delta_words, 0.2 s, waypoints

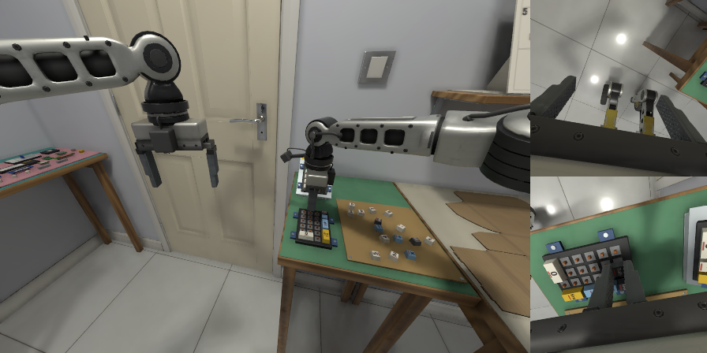R 133 315 407, 0 100 0, 23 0 97, 15. L -165 183 316, 0 100 0, 100 0 0, 110. Base. Camera 355, 0 48 88, 100 0 0

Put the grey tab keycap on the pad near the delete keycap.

R down 2 tipaway 0 close 15 L left 1 B500500500
